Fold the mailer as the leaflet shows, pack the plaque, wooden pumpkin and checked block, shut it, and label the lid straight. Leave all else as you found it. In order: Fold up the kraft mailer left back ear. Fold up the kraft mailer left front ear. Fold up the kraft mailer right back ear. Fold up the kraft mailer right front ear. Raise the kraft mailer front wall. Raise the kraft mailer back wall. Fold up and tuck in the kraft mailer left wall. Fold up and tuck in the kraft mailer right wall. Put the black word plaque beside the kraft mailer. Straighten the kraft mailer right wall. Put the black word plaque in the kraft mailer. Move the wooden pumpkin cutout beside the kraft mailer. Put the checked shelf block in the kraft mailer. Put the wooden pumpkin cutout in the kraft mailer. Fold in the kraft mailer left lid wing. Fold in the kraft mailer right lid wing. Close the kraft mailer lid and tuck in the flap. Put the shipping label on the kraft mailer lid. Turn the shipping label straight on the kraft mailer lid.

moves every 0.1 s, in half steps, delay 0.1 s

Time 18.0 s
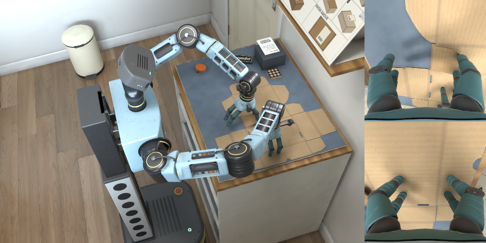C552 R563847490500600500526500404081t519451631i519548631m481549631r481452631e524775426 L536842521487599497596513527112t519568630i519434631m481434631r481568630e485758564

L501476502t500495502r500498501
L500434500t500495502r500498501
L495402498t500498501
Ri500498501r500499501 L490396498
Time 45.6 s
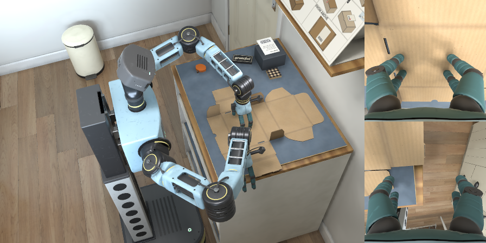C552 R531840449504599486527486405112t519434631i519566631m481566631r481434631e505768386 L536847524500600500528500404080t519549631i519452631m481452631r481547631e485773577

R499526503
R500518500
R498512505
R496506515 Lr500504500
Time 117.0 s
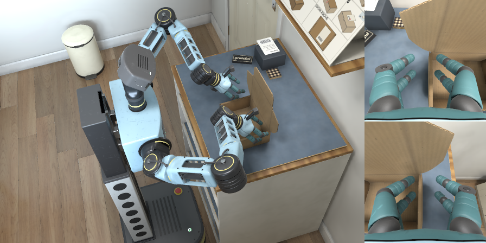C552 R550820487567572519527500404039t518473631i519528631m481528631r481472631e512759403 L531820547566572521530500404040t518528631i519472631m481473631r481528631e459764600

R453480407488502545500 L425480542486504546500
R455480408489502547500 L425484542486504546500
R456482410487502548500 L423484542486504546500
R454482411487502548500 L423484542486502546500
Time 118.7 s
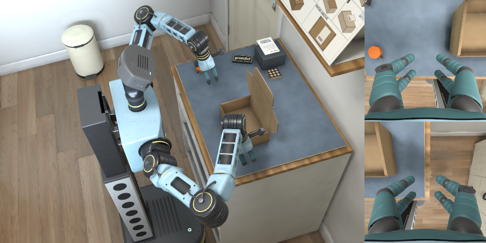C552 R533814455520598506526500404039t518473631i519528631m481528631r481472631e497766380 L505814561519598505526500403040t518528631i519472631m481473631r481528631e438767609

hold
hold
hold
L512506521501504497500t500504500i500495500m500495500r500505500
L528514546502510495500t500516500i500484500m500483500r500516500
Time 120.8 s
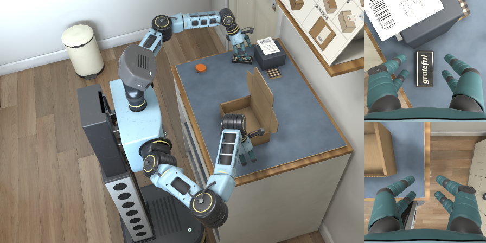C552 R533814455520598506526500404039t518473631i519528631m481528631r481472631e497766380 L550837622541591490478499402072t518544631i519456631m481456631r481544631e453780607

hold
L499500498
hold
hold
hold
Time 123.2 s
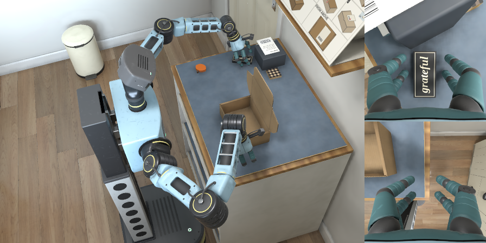C552 R533814455520598506526500404039t518473631i519528631m481528631r481472631e497766380 L550846621542590490477500403071t518544631i519457631m481456631r481544631e454784607

Lt500489500i500512500m500512500r500488500
Lt500489500i500511500m500512500r500488500
Lt500495500i500505500m500511500r500490500
Lt500494500i500505500m500505500r500495500
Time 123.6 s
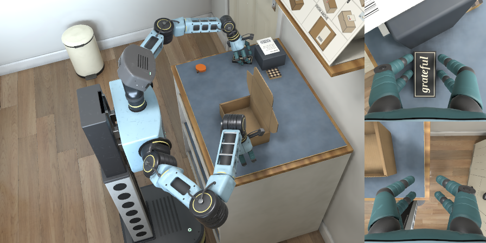C552 R533814455520598506526500404039t518473631i519528631m481528631r481472631e497766380 L550846621542590490477500403042t518529632i519471631m481467631r481532631e454784607

Li500503500m500502500r500495500
Lt500495499i500506499m500506499r500494499
Lt500492498i500513497m500514497r500486497
Lt500490496i500516495m500519495r500481495
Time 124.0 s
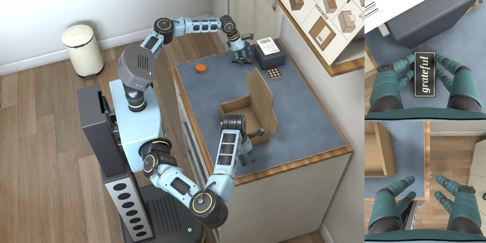C552 R533814455520598506526500404039t518473631i519528631m481528631r481472631e497766380 L550846621542590490477500403033t518524631i519476631m481469631r481530631e454784607

Lt500494497i500510496m500516496r500485496
Lt500506502i500492502m500506500r500495500
L496486495t500508503m500507500r500494500
L492462488m500508500r500493500
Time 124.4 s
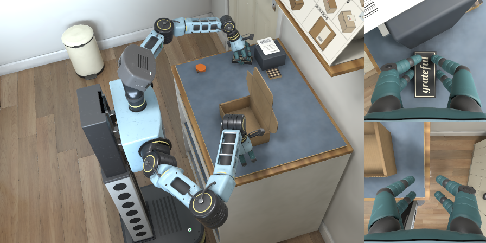C552 R533814455520598506526500404039t518473631i519528631m481528631r481472631e497766380 L550846621541590490477500403022t518521630i519483629m481470631r481530631e454784607

L482440462500498500500m500509499r500492499
L467426425501494502500m500510499r500490499
L454432391501492502500m500511499
L448444368500490500500m500512498r500489498
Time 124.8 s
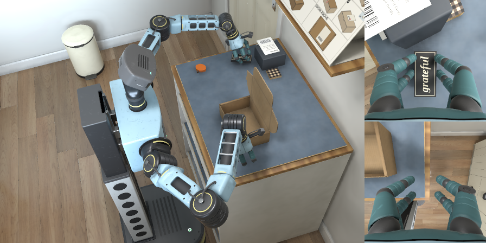C552 R533814455520598505526500404039t518473631i519528631m481528631r481472631e497766380 L548837614541591491479500402033t518525631i519476631m481470632r481530632e450780609

L450456354500488500500r500488498e462476509
L453462346499486498500m500513497r500487497e477472502
Re499492503 L455464342498484501500m500514497r500486497e500470496
L459466340498482505500r500485497
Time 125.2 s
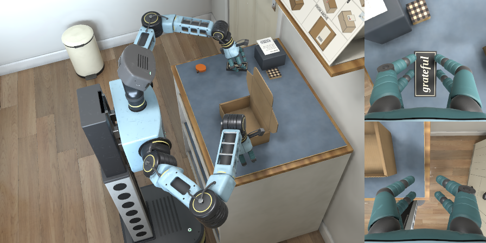C552 R533814455520598505526500404039t518473631i519528631m481528631r481472631e497766380 L540830591542590495486501401033t518525631i519475631m481471632r481530632e442776611

R497498499 L461470340498478510500m500515496r500484496
L461474340500474513500m500516496r500483496
L466478337499470512500m500517496r500482496
L473482336499464507500m500517495r500481495e592444437
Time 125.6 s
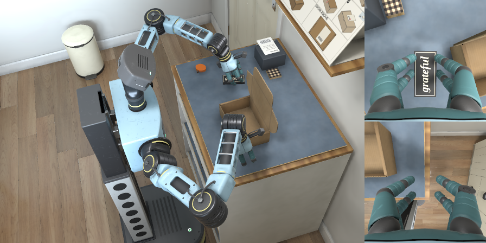C552 R533814455520598505526500404039t518473631i519528631m481528631r481472631e497765380 L534825566538592500499500400033t518525631i519475631m481471632r481530632e448771608

L488486336500462500500m500518495e600442421
L504488337501464493500m500519494r500480494e607446402
L523490340501470488500m500520494r500479494e608456386
L542490344501476488500
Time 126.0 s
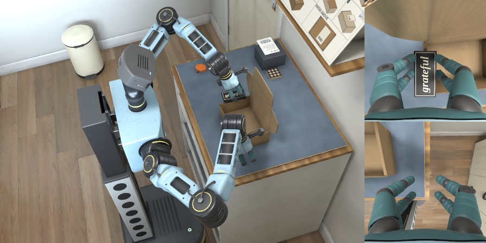C552 R533814455520598505526500404039t518473631i519528631m481528631r481472631e497765380 L533823540538592508519501402033t518525631i519475631m481471632r481529632e463762596

L548498365m500521494r500478494
L543508398497492495500m500522493r500477493
L529514438m500523493
L514510469r500476493
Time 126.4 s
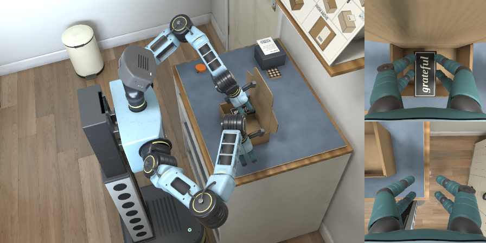C552 R533814454520598506526500404039t518473631i519528631m481528631r481472631e497765380 L541823519540591512527501404033t518525631i519475631m481471632r481529632e479758578

Lm500524492r500475492
Lm500525492
Lr500474491
Lm500526492r500473491
L499500503m500527491r500472491
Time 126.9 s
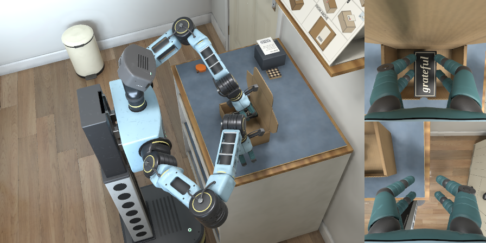C552 R533814455520598506526500404039t518473631i519528631m481528631r481472631e497765380 L542824516541591511528500404033t518525631i519475631m481471632r481529632e481759574

Lr500472490
L498500505m500528490r500471490
L498500505m500529490
L498500505r500470489
Lm500530489r500469489
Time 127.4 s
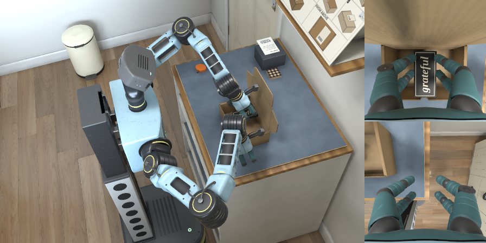C552 R533814455520598506526500404039t518473631i519528631m481528631r481472631e497765380 L543824517541591511528500404033t518525631i519475631m481471632r481529632e481759575

Lm500531489r500469488
Lr500468488
Lm500532488
L496498502t500503500i500497500m500530489r500470488
L483496517501500502500t500515500i500485500m500519493r500481493
L468490537500500504500t500519500i500481500m500512496r500487495
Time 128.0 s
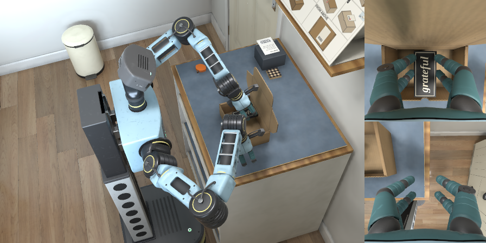C552 R533814455520598506526500404039t518473631i519528631m481528631r481472631e497765380 L543824517541591511527500404034t518525631i519475631m481471632r481529632e481759575

L446484565498500510500m500510496r500490496
L426478587497500512500m500507498r500492498
L413474602496500515500m500505499r500495499e417496596
L407474609496502515500m500502499r500498499e403502596
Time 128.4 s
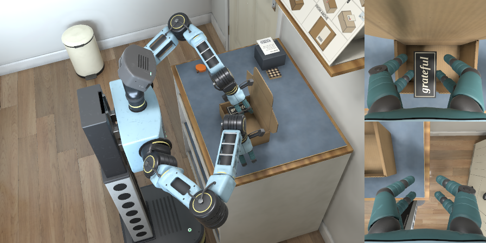C552 R533814455520598506526500404039t518473631i519528631m481528631r481472631e497765380 L536822525537592511527500404070t518543631i519458631m481470630r481530630e475759583

L405472610497502517500m500500499r500501500
L405472610497502517500m500498500r500503500
L405472610498500519500m500496501r500505501
L405474610497500517500m500494501r500507501
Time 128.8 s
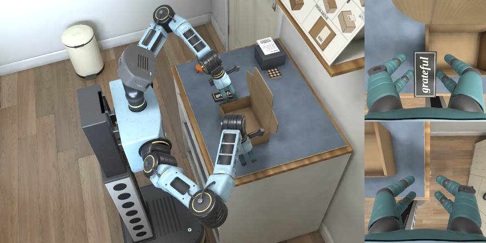C552 R533814455520598506526500404039t518473631i519528631m481528631r481472631e497766380 L521818542530595508526500404072t518544631i519456631m481468630r481531630e458760599

L417476596497500517500m500490501r500510501
L432482576m500491500r500509500
L457488549500500509500m500493500r500507500
L477494526501500506500
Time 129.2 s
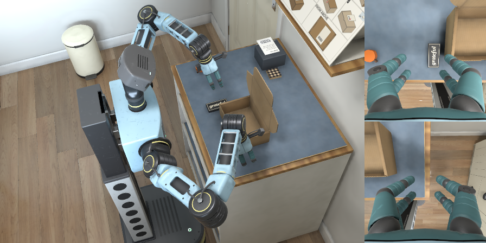C552 R533814455520598506526500404039t518473631i519528631m481528631r481472631e497766380 L507814558523597505526499403072t518544631i519456631m481460631r481540631e441766609

hold
hold
hold
hold
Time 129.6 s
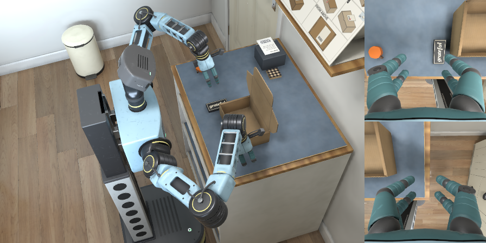C552 R533814455520598506526500404039t518473631i519528631m481528631r481472631e497766380 L505814561520598506526500403072t518544631i519456631m481457631r481544631e438768610

hold
L497498499
L498498496
hold
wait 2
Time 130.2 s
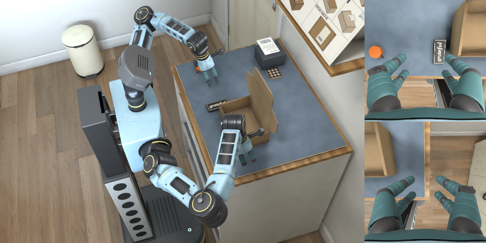C552 R533814455520598506526500404039t518473631i519528631m481528631r481472631e497766380 L504814561520598506526500403072t518544631i519456631m481457631r481544631e438768610

L515518500501500493500
L533540500502500486500e509504500
L541564499506500480500
L540578497508500474500
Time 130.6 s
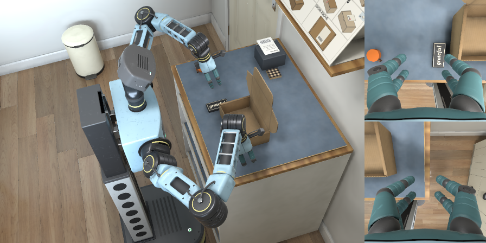C552 R533814455520598506526500404039t518473631i519528631m481528631r481472631e497766380 L508817561524597507526500403072t518544631i519456631m481457631r481544631e439768610

L523590494507498472500
L505594491505498473500
L493588490503500479500
L490576492
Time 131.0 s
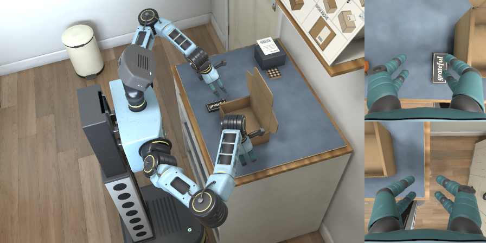C552 R533814455520598506526500404039t518473631i519528631m481528631r481472631e497765380 L512831561537592511527501404072t518544631i519456631m481457631r481544631e440772610

L493560494
L497544497
L497530499
L498520501e505498497
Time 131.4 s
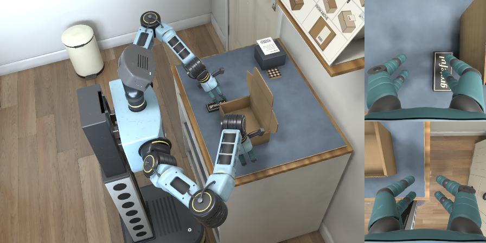C552 R533814455520598506526500404039t518473631i519528631m481528631r481472631e497765380 L512841560540591511527500404072t518544631i519456631m481457631r481544631e441776611

L498510505e498500501
L498506510e496500500
L501506522
L504504533
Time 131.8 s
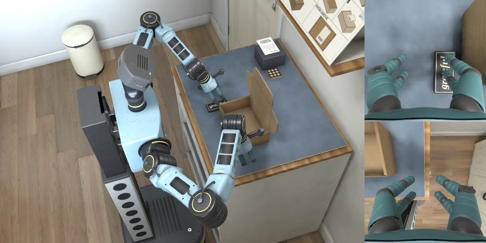C552 R533814455520598506526500404039t518473631i519528631m481528631r481472631e497765380 L511843560541591510527499404072t518544631i519456631m481457631r481546631e441776611

L506504541r500496501
L505502544r500494501
L502502539r500493501
L502500528r500491501
